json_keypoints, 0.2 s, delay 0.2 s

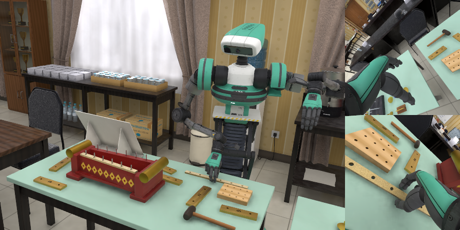R 325 -86 15, 1 2 -100, 97 -26 1, 38, tips 15 20 125, 23 72 126, 6 73 125, -10 40 66, -21 39 60. L 437 300 414, -1 0 -100, -97 24 1, 96, tips 15 12 123, 21 -106 124, 4 -106 125, -13 -107 122, -28 -104 102. Base. Camera 1902 -36 867, -94 -18 -30, -20 98 4
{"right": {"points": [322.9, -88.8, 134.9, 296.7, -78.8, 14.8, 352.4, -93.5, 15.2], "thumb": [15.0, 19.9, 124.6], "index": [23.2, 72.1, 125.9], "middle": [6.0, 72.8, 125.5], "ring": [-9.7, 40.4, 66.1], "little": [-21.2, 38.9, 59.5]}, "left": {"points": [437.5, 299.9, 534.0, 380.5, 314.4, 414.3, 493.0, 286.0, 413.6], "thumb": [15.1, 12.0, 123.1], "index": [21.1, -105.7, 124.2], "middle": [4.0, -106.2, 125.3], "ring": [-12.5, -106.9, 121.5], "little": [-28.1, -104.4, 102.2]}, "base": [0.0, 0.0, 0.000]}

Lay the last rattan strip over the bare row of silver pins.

{"right": {"points": [323.0, -88.9, 134.6, 305.3, -81.2, 14.5, 344.0, -91.5, 14.8], "thumb": [15.1, 28.6, 124.7], "index": [23.2, 60.8, 125.9], "middle": [6.0, 64.2, 125.5], "ring": [-9.7, 40.5, 65.9], "little": [-20.9, 38.8, 59.5]}, "left": {"points": [437.6, 299.9, 533.9, 380.7, 314.4, 414.3, 493.2, 286.0, 413.5]}, "base": [0.1, 0.1, 0.000]}
